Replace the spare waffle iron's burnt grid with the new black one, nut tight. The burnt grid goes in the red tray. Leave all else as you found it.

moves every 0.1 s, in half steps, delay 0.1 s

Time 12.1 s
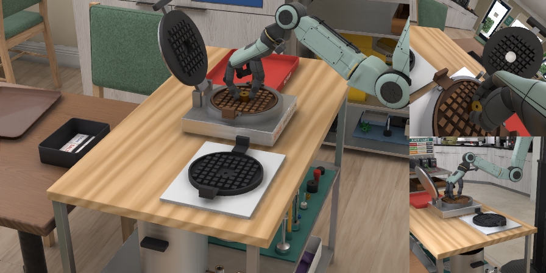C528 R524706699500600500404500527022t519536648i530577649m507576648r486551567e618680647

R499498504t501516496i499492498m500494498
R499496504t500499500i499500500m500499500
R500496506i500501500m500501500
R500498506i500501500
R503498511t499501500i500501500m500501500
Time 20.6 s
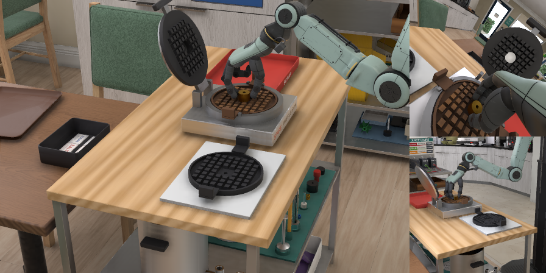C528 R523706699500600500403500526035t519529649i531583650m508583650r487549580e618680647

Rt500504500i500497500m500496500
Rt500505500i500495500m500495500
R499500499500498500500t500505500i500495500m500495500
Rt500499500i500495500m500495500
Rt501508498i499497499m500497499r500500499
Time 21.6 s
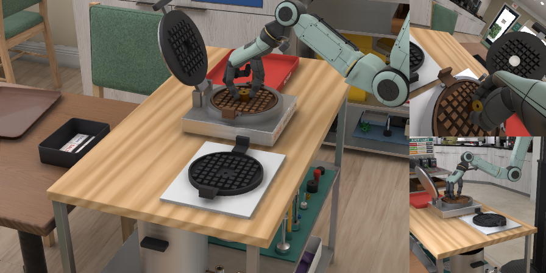C528 R524706699500600500400500505022t519536648i531577649m508577649r487549576e615678651

R499498501500424500500t505533488i497484495m499484494r500500497
R499498501497428500500t505530489i497486496m499485494r500501497
R500496500497440500500t504527491i498488496m499487495r500501497
R500494500500454500500t503524492i498489496m500489495r500501497
R499490499500470500500t503522493i498489497m500490496r500501497
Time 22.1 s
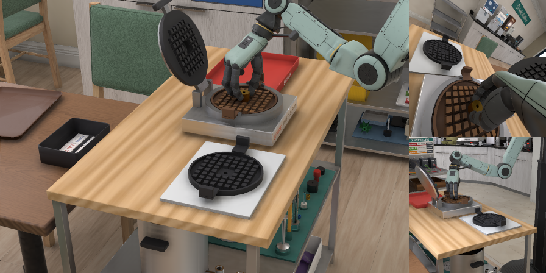C528 R523706699500600500416500445022t519536648i531577650m508577650r487550571e605672663

R499482499499482499500t503521494i499490497
R500462500r500501498
R504444504500502500500r500501499
R527448523500522500500i498490497m499490496
R552462544499544499500
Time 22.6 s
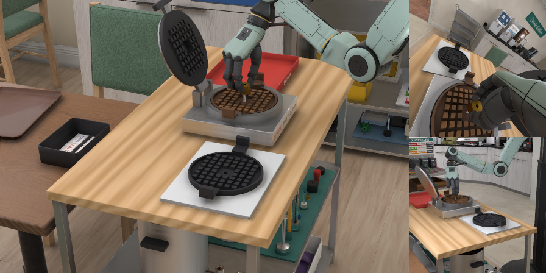C528 R524696700499600501421500438022t520536648i532577650m508577650r486551568e603670666

R566482555499554499500
R569494555500558500500
R566500555500560500500
R565500554501560499500
R565500554501558499500
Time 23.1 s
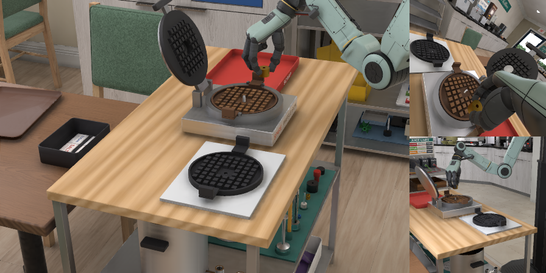C528 R542693715500600499401499487022t520536648i531577650m508577650r486551568e617676661

R565500557501558499500
R566500558501560499500
R568504557501558499500
R568516557501558499500
R563534552501554499500
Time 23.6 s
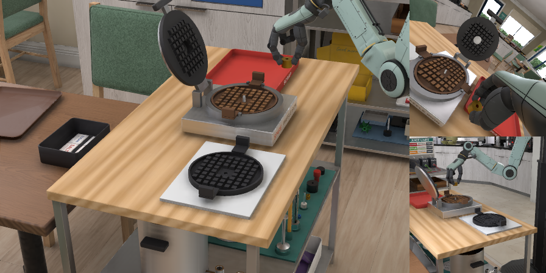C528 R559693729499600499407500537022t520536648i531577650m508577650r486551568e624679657

R543572536501536499500
R520606517501516499500
R506610506501506499500
R500594500
R499568499
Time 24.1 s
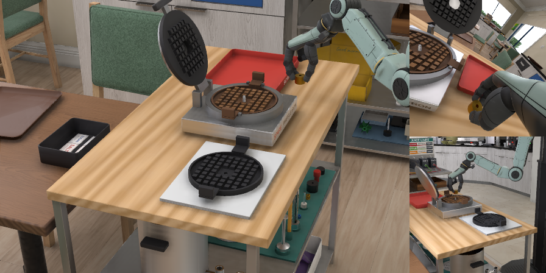C528 R569716737500600499422501562022t520536648i531577650m508577650r486551568e630681647

R500544497
R500522497
hold
hold
hold
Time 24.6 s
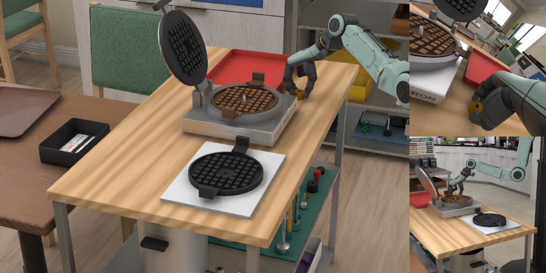C528 R569724737500600500422500562022t520536648i531577650m508577649r486551568e631681645

hold
Rt501511497i499495498m500495498
Rt499500500i500499500m500499500
R500500500500498500500t500499500i500501500m500501500
hold
R500498500t500500499i500501500m500501500
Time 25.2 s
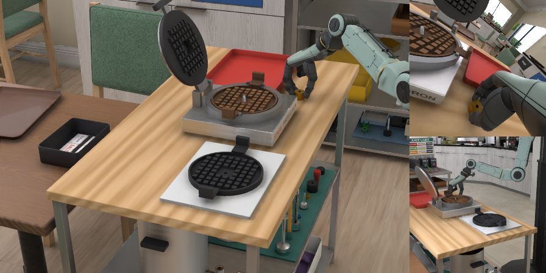C528 R569724737500600500421500561026t519533649i531578650m508578650r486551568e631681645

R500492500500502500500i500501500m500501500
R499466501t500496500i500505500m500505500
R494438500499506499500t500496500
R483428498491522497500i500503500m500503500r500499502
R469438495483538498500r500499506
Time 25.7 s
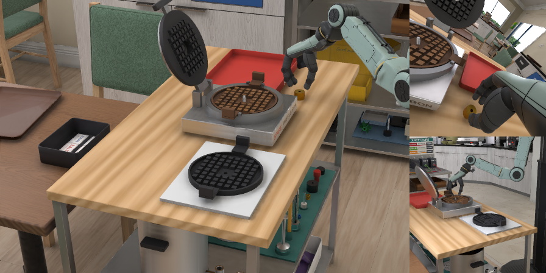C528 R568715737500600499424501565034t519530648i531583650m508583650r486551568e630681647

R459452494477546498500r500497508
R456466494476550499500r500498508
R457472492477550500500i499500500r500499506
R460472492477550503500
R460472492478550506500m501500500
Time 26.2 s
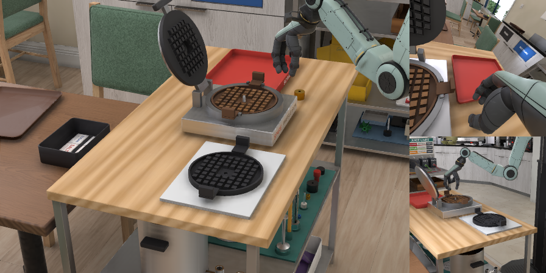C528 R555702734493597477465519592035t519529648i531583650m508583650r487549579e619678657

R460476492479550508500r500500501
R460478492479550508500
R462476491479550510500
R463476490482552513500
R466480489483550515500
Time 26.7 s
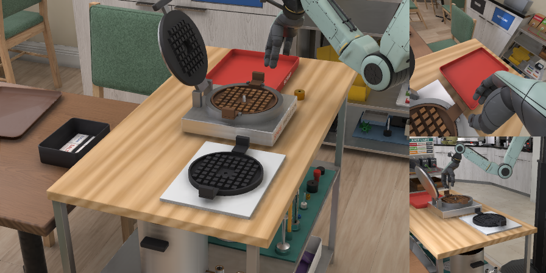C528 R544696731470589467509537593035t519529648i530583650m509583650r487549580e611674663

R467482491486544514500
R472488492488538513500
R479500493490528510500
R486512495494518506500
R494510497497508503500
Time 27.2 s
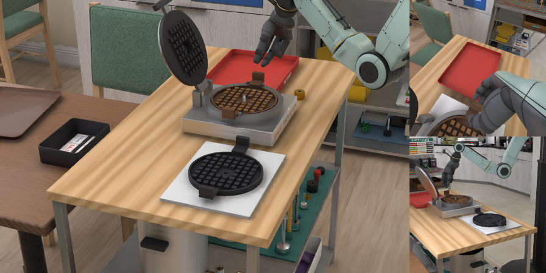C528 R536693729451582471532548582035t519529648i530583650m509583650r487549580e609674663

hold
hold
R500500500500500500500
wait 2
R500518500
R501536499
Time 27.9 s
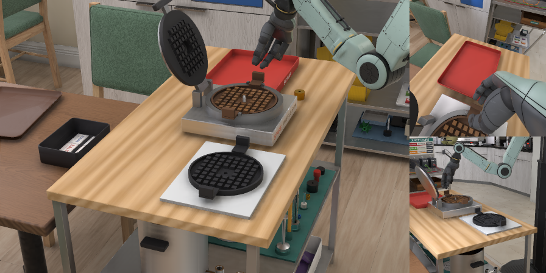C528 R536694729450582472533549581035t519529648i530583650m509583650r487549580e609674662

R501542499
R500538500
R500532500
R500522500
R500510500
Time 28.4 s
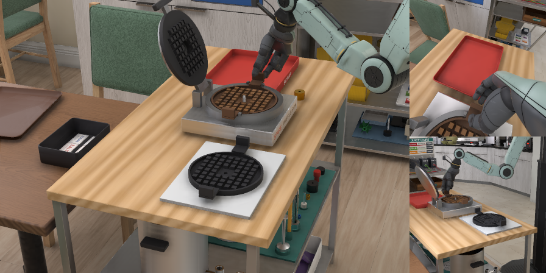C528 R536704729450582471533549581035t519529648i530583650m509583650r487549580e612675660

hold
R500500500
hold
Rt501507500i497492500m497492500
Rt503522498i497484496m497484493
Rt505533491i499483495m498484493
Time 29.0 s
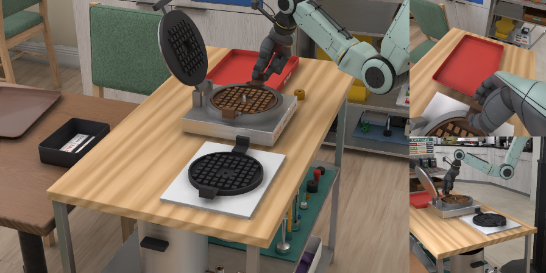C528 R536706729450582472533548581019t520537648i528575649m506576649r487549580e612676659

Rt506533488i500484494m500484492
Rt507537481i499484493m500485492
Rt506538480
hold
Rt506537480
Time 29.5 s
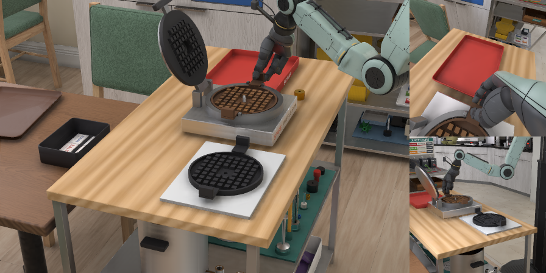C528 R536706729450582472533548582010t521544647i528570647m504574647r487549580e612676659

hold
hold
R501496501496500502500
R501492501494500503500
R503484503492502503500
R501474501
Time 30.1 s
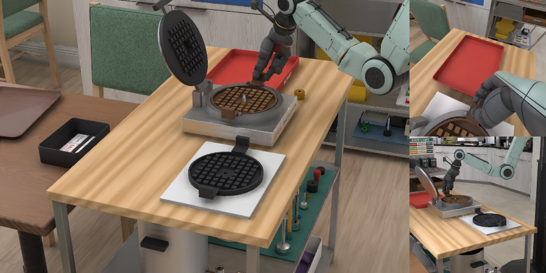C528 R536706729450582472533548581010t520544647i528570647m504575647r487549580e612676659

R503458500494500503500
R503444506
R509436531
R518432565
R527448587494502503500
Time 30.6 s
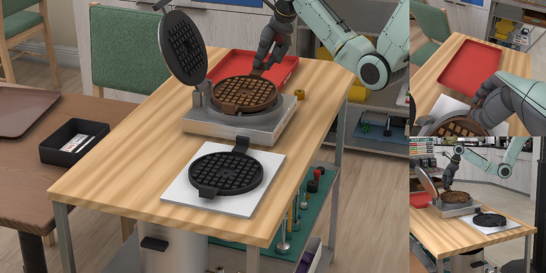C528 R536695731449581471533549581012t519542647i528570647m504575646r487549580e609674663

R529466597494504503500
R529480600496506502500
R529490600496510502500
R530502598496516502500
R530512598497520503500
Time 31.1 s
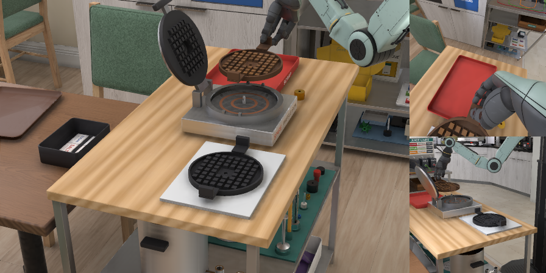C528 R544687758448581473537550578012t519542647i528570647m504575646r487549580e606665681

R530522596497526503500
R529530591497534503500
R526538586497540503500
R523544577499542501500
R520548560499538501500
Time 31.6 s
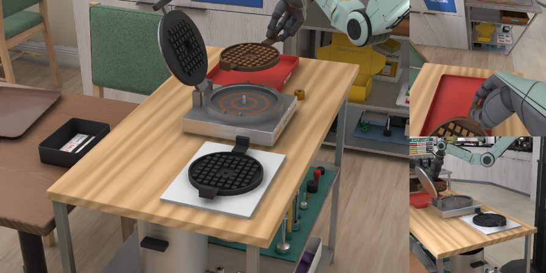C528 R552696787442580489558551563012t520542647i528570647m504575646r487549580e606654696

R514550541499528504500
R508546521499516504500
R503536506499508501500
R500518500
hold
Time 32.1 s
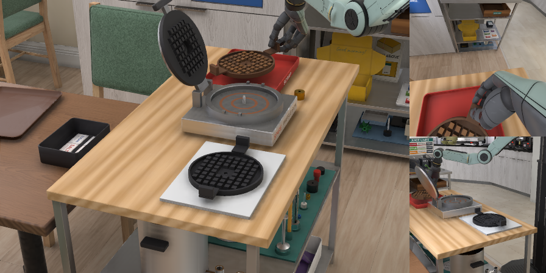C528 R555708796441581500569550552012t520542647i528570647m504575646r487549580e606652698

hold
hold
R500496497496500507500
hold
hold
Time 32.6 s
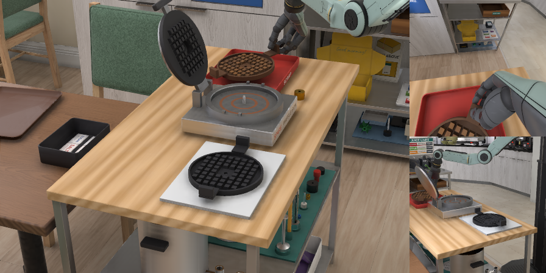C528 R554709796441580500569551552012t520542647i528570647m504575646r487549580e606652698

R503496500496500504500
hold
hold
hold
R501494499497500506500
R501502499495500509500
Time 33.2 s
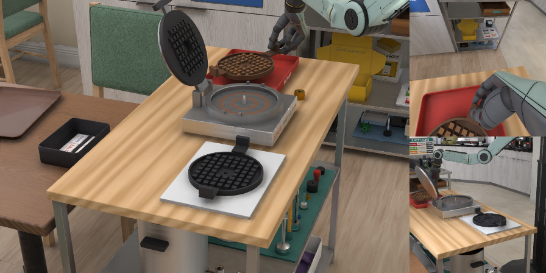C528 R554709796441580500569551552012t520542647i528570647m504575646r487549580e606652698

R503518500492500511500
R503528503492502511500
R503530503
R501526499
R501522496
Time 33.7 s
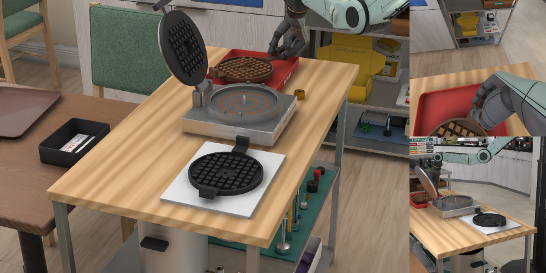C528 R554715796437577498567556550012t520542647i528570647m504575646r487549580e607651700

R500516497499500501500
R500508500503500497500
R501502499503500497500
R503500497500500500500
R501496499
